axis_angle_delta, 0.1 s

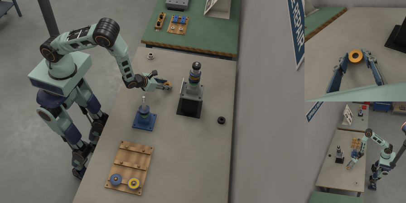R 522 257 885, 50 66 -57, 80 -60 1, 47. Base. Camera 856 -799 2061, -24 59 -77, 93 37 0

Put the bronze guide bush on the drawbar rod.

position: -0.1 -0.1 0.4; rotation: -0.97 0.24 0.01 0.1; gripper: 3.7
base: 0.0 0.0 0.0
